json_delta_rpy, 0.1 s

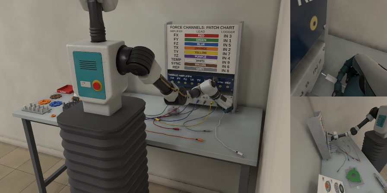R 616 -456 35, 41 5 -91, -5 -100 -8, 0, tips 18 36 107, 19 52 108, 7 45 65, -11 43 58, -22 42 53. Base. Camera -930 -646 736, 84 40 -36, 41 -91 -5

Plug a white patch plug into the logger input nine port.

{"arm": {"position": {"x": 2.8, "y": 0.6, "z": -0.3}, "grip": 0.01}}
